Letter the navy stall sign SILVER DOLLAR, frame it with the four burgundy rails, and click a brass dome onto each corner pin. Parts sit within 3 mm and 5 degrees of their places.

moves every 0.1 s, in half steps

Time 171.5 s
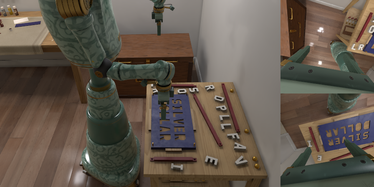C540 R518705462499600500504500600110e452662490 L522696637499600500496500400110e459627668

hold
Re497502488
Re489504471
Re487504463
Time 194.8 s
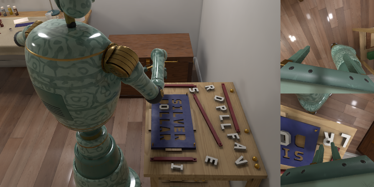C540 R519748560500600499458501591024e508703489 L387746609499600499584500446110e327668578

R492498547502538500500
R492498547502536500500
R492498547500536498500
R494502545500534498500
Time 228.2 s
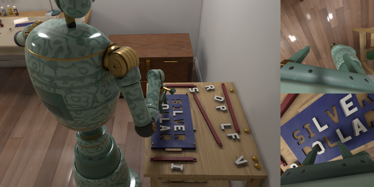C540 R523748510520598496464504407066e496710443 L387746609499600499584500446110e327668578

R491500559506538505500
R491500559506536503500
R491500559504536504500
R491498561505538506500
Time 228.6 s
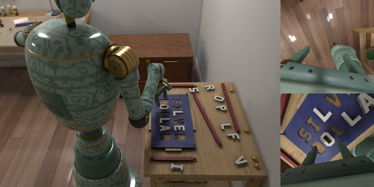C540 R522748523515599495439505421066e489714461 L387746609499600499584500446110e327668578

R491498561506538505500
R489500559506536505500
R491500559504536504500
R491498561505538506500
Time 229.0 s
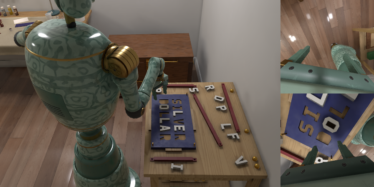C540 R520748536510599495419505441066e485713476 L387746609499600499584500446110e327668578

R491498561506538505500
R491500559506536505500
R491500559506536503500
R491498559506536503500
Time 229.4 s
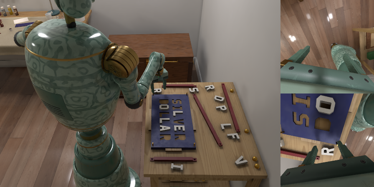C540 R518748549504600497406503466066e483709488 L387746609499600499584500446110e327668578

R491500557505534506500
R492506551505532506500
R495516539504524504500
R498524522504514502500
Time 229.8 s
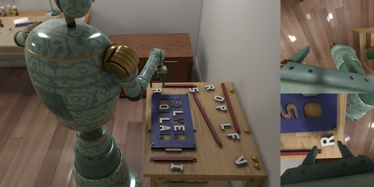C540 R517750560500600499401500489066e485706497 L387746609499600499584500446110e327668578

R499522508502506500500
R498514502
R500508500
hold
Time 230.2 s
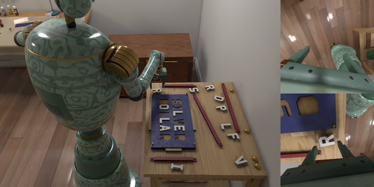C540 R516754561500600500400500492066e486706496 L387746609499600499584500446110e327668578

hold
hold
hold
R500512500
R500524500
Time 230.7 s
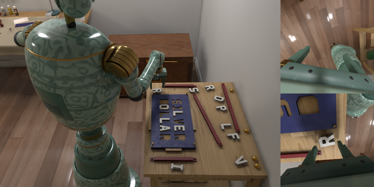C540 R516755561500600500400500491066e487706496 L387746609499600499584500446110e327668578

R500526500
R500522500
R500514500
hold
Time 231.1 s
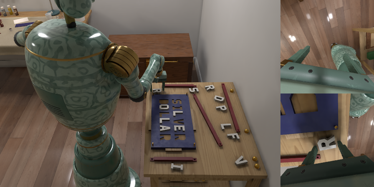C540 R516759561501600500400500491066e488706495 L387746609499600499584500446110e327668578

hold
R500498500500500500460
R500498500500500500460
R500498500500500500460
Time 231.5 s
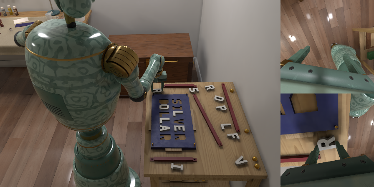C540 R517760561501600500400501491053e488706495 L387746609499600499584500446110e327668578

R500500498502500500490
R500500498502500500490
R500500498500500500490
hold
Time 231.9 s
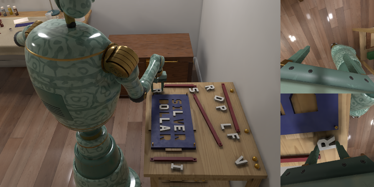C540 R517760561501600500400501491053e488706495 L387746609499600499584500446110e327668578

hold
hold
hold
R500474498
R501448492
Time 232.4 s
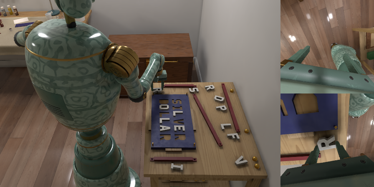C540 R517758561501600500400501491053e487706495 L387746609499600499584500446110e327668578

R511442461500502500500
R520454426e482520459
R528472401498504500500e493526438
R531488393498504500500e488524433
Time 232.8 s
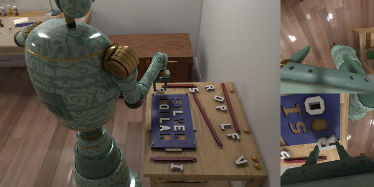C540 R521748545501600501400501494053e483710487 L387746609499600499584500446110e327668578

R529496391498504502500e482520435
R529498391498504500500e483516437
R531500391498506500500
R533500391
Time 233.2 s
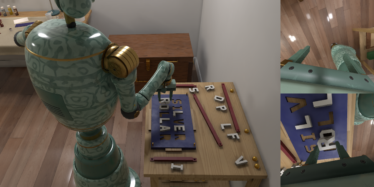C540 R527747522500600501400500497053e479714474 L387746609499600499584500446110e327668578

R531500389498504500500
R531500389498504500500
R531500391500504500500
R531500393500504500500
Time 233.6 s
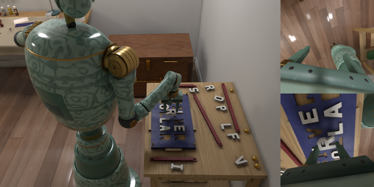C540 R533747498500600501400500500053e477715460 L387746609499600499584500446110e327668578

R529500391498504500500
R529498393498504500500
R529498397500504498500
R528500405500504498500
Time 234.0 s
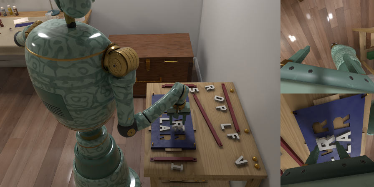C540 R539747475501600500400501503053e477713445 L387746609499600499584500446110e326668578

R520508426498504500500
R514516451
R508518475
R501514492
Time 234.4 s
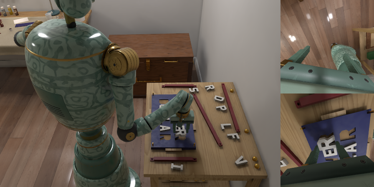C540 R542750466500600500400500504053e478711437 L387746609499600499584500446110e326668578

R498512500
R498508502
R500504500
hold
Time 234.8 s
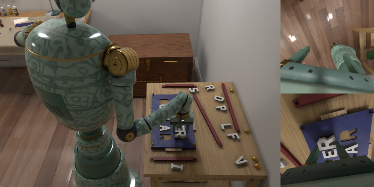C540 R541751466500600500400500504053e477711437 L387746609499600499584500446110e327668578

hold
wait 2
R500504498
R500510498
R498514498
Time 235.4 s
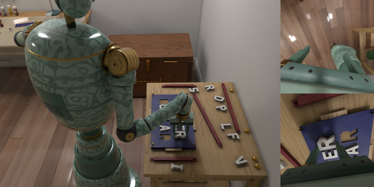C540 R541753466500600500400500504053e477711436 L387746609499600499584500446110e327668578

R500514500
R500510500
R500508500
R500510500
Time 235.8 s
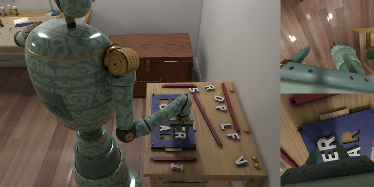C540 R541755466500600499400500504053e476710436 L387746609499600499584500446110e327668578

R500510500
hold
hold
R500500500500500500510
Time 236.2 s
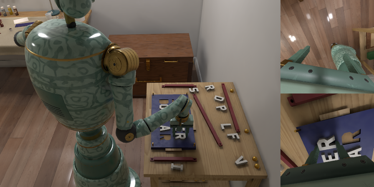C540 R541756466500600500400500504053e476710436 L387746609499600499584500446110e327668578

R500500500500500500509
hold
hold
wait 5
R497478494
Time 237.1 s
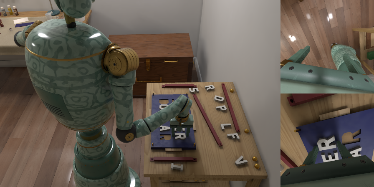C540 R541756466500600500400500504062e476710436 L387746609499600499584500446110e327668578

R496460482500502500504
R492466453500504500500
R485482421500508500500e469484463
R482492405500510500500e458478457
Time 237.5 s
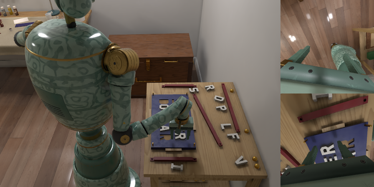C540 R539750454500600500400501508066e473708431 L387746609499600499584500446110e327668578

R481498399500510500500e458476455
R481500399500508500500e460474459
R481500399500510500500e463474465
R484500405500510500500e469474471
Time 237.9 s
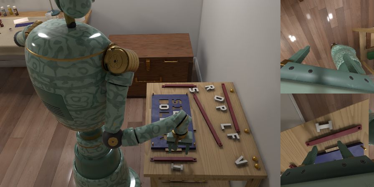C540 R534750432501600500401501515066e464703422 L387746609499600499584500446110e326668578

R485504415500508500500e476480476
R489512441e483488487
R493518462500504500500e490496499
R496516482
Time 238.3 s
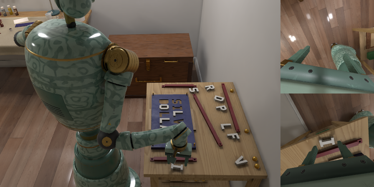C540 R532752421500600501402500519066e460700419 L387746609499600499584500446110e326668578

R500512496
R500508500498500500500
hold
hold
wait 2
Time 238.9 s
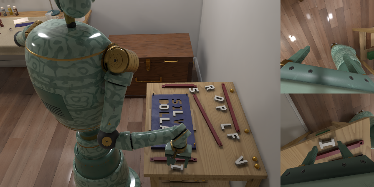C540 R532754421500600500402500519066e460700420 L387746609499600499584500446110e327668578

R500510502
R502522502
R502524502
R500520500
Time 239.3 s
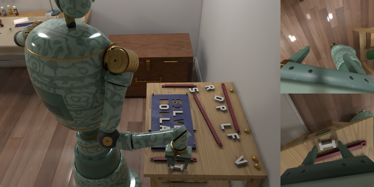C540 R532757421500600500402500519066e460701421 L387746609499600499584500446110e327668578

R500512500
hold
hold
R500498500500500500460
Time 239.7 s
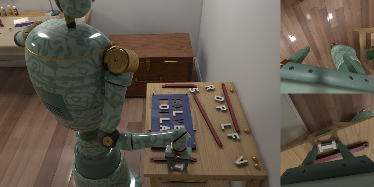C540 R532759421500600500402500519066e460701422 L387746609499600499584500446110e327668578

R500500500500500500460
R500500500500500500460
R500500500500500500490
R500500500500500500490
R500500500500500500490
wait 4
R500474502
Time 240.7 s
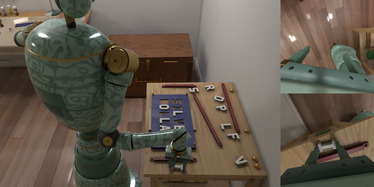C540 R532759421500600500402500519053e460701422 L387746609499600499584500446110e327668578

R501450510e501494490
R503446540500498500500e510500497
R507458576502496502500e521510506
R511474599500496502500e530518518
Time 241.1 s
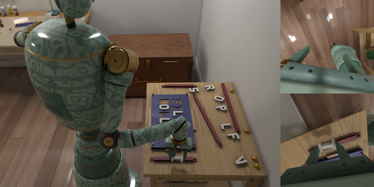C540 R533749430500600500402500518053e462701421 L387746609499600499584500446110e327668578

R511488607500496500500e533524529
R511494609500494500500e535528539
R511496609e538528545
R511498609502496500500e541526553
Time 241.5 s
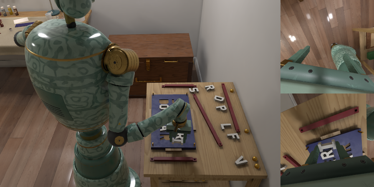C540 R536747453500600499401500514053e470707429 L387746609499600499584500446110e327668578

R511498609502494500500e539526559
R509498610500494500500e540526567
R509498608500496500500e538522571
R511498607502496500500e537516575
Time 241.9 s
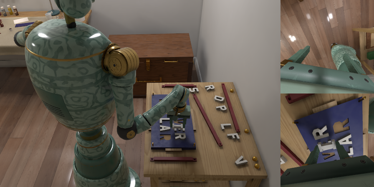C540 R539747476500600499401500511053e478712443 L387746609499600499584500446110e326668578

R511498609502494500500e535512577
R511498609
R509498608500496500500
R509496606500494500500
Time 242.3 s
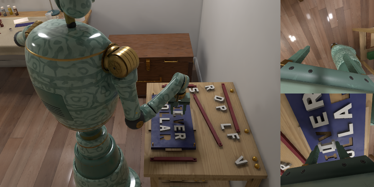C540 R541747500500600499400500508053e486714460 L387746609499600499584500446110e327668578

R508498596
R506506572502498500500
R506514548502498500500
R504516522
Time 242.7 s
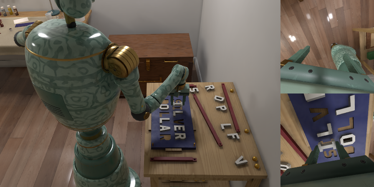C540 R543749517500600499400500505053e492713470 L387746609499600499584500446110e327668578

R501516506
R498512500
R498508498
hold
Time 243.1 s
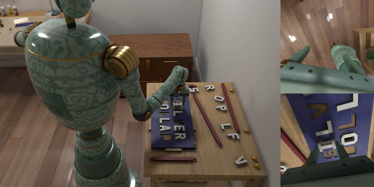C540 R543751517500600500400500505053e494713468 L387746609499600499584500446110e326668578

hold
hold
R500500500
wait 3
R500504500
R500510502
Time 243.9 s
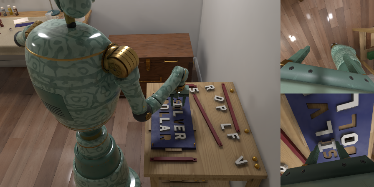C540 R543752518500600500400500505053e494713468 L387746609499600499584500446110e326668578

R500512502
R500512500
R500510500
R500508500
